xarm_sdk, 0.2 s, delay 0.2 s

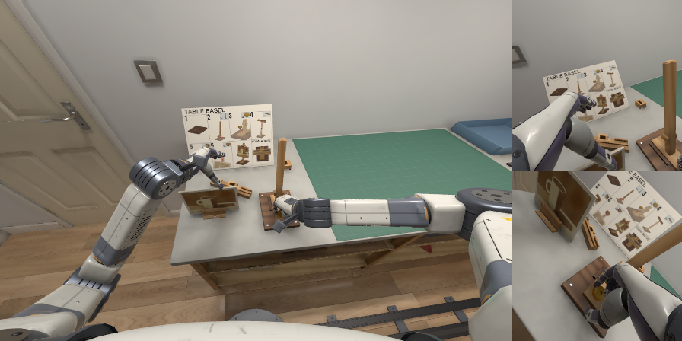R 445 -86 45, 0 2 -100, 89 46 1, 25, tips 15 20 124, 18 77 126, 6 43 74, -10 40 66, -22 39 59. L 518 127 225, 27 -48 -84, -96 -10 -25, 96, tips 15 12 123, 21 -106 124, 4 -106 125, -13 -107 122, -28 -104 102. Base. Camera 129 3 630, 69 1 -72, 2 -100 0
right.set_servo_cartesian([445.3, -85.9, 44.7, 179.4, -0.7, 117.2])
right.set_gripper_position(225)
right.move_thumb(15.0, 19.6, 124.4)
right.move_index(17.9, 76.7, 125.9)
right.move_middle(5.8, 43.3, 74.1)
right.move_ring(-10.3, 39.9, 66.3)
right.move_little(-21.5, 38.8, 59.2)
left.set_servo_cartesian([517.5, 126.6, 225.2, -163.1, -29.0, -92.5])
left.set_gripper_position(850)
left.move_thumb(15.0, 12.0, 123.1)
left.move_index(21.1, -105.7, 124.2)
left.move_middle(4.0, -106.2, 125.3)
left.move_ring(-12.6, -106.9, 121.5)
left.move_little(-28.2, -104.4, 102.2)
base.move(0.0, 0.0, 0.0)

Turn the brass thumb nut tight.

right.set_servo_cartesian([452.5, -115.9, 43.1, 179.5, -0.1, 116.3])
right.set_gripper_position(209)
right.move_thumb(14.6, 19.6, 124.4)
right.move_index(14.2, 72.3, 125.0)
right.move_middle(5.8, 43.5, 73.6)
right.move_ring(-10.4, 40.0, 65.9)
right.move_little(-20.6, 38.9, 58.4)
left.set_servo_cartesian([518.3, 125.6, 224.5, -163.2, -29.0, -92.5])
base.move(0.1, -0.4, -0.1)
